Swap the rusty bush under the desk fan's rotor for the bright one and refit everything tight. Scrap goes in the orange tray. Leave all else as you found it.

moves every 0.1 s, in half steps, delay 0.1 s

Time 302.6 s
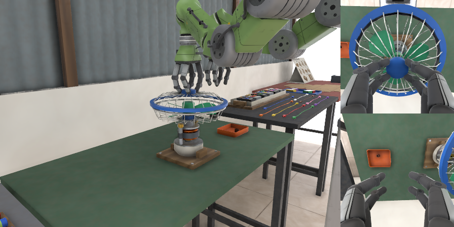C513 R554531538498600501432499426050t518467646i518533646m482533646r482467647e601494482 L518531484500600501433501426031t519523645i518476646m482478645r482523646e541495415

L502514498
L502514498
L500516498
L500522496t499460477i501554463m501554460
L500526496i500554462m500553461
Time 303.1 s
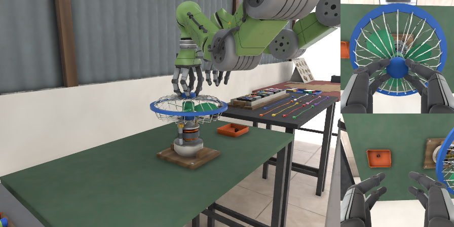C513 R554531538498600501432499426050t518467646i518533646m482533646r482467647e601494482 L518534484500600502433501426031t519523645i518476645m482477645r482523646e541498415

Le503490490
L500524498
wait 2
L500512498t499478491i500532486m500532486r500468486
L500502498500500498500t500501500i500501500m500501500r500499500
L500500498i500499500m500499500r500501500
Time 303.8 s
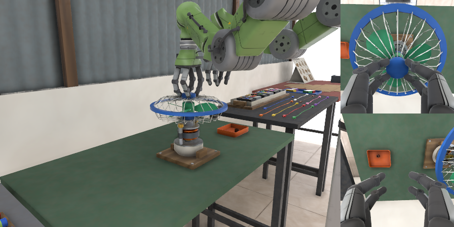C513 R554531538498600501432499426050t518467646i518533646m482533646r482467647e601494482 L518534484500600501433501426031t519523645i518476645m482477646r482523646e541498415

Lt500501500i500499500m500499500r500501500
Lt500501500i500499500m500499500r500501500
Lt500501500i500499500m500498500r500501500
Lt499509500i500491500m500490500r500510500
Lt499513500i500488500m500486500r500514500
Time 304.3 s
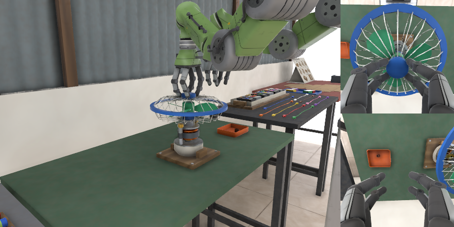C513 R554531538498600501432499426050t518467646i518533646m482533646r482467647e601494482 L518534484501600502433502426038t520527646i518473646m482474646r482526646e541498415

Lt499510501m500490500r500515501
L500496496t499503501i500496500m500496500r500513501
L500480496
L498462494r500500501
L481462477t500499500r500495500
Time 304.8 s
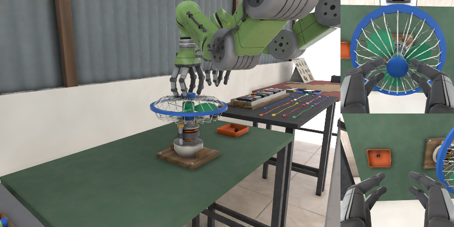C513 R554531538498600501432499426050t518467646i518533646m482533646r482467647e601494482 L518532484501600502433502426060t518538646i518462646m482463646r482543647e541497415

L461474457
L446486440r500496500
L436492432r500498500
L432494430
L430494429
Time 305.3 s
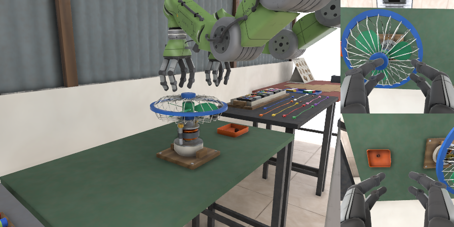C513 R554531538498600501432499426050t518467646i518533646m482533646r482467647e601494482 L507526472501600502433502426059t518537647i518462646m482463646r482537647e540492408

L432494430
L433494428498500502500
L433494428
L438492434
L463496460
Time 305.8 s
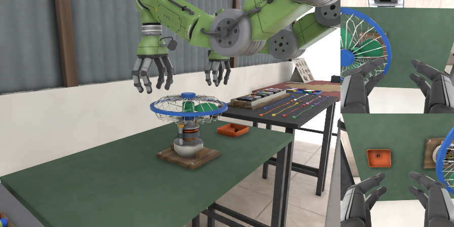C513 R554531538498600501432499426050t518467646i518533646m482533646r482467647e601494482 L488524453501600502433502426059t518537647i518462646m482463646r482537647e539489402

L487498485
hold
hold
hold
hold
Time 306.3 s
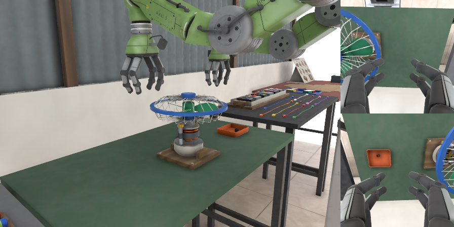C513 R553531538498600501432499426050t518467646i518533646m482533646r482467647e601494482 L483524448501600502433502426059t518537647i518463646m482463646r482537647e538488402

L502500498
L502500500
hold
hold
hold
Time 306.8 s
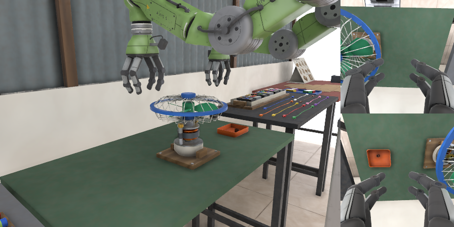C513 R553531538498600501432499426050t518467646i518533646m482533646r482467647e601494482 L483524449501600501433501426059t518537647i518463646m482463646r482537647e538488402

hold
hold
hold
hold
hold
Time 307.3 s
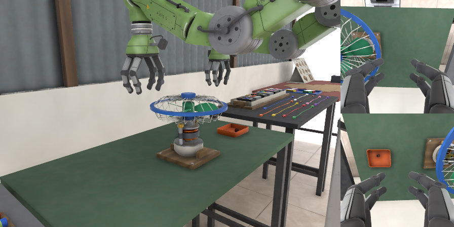C513 R554531538498600501432499426050t518467646i518533646m482533646r482467647e601494482 L483524449501600501433501426059t518537647i518463646m482463646r482537647e538488402

done
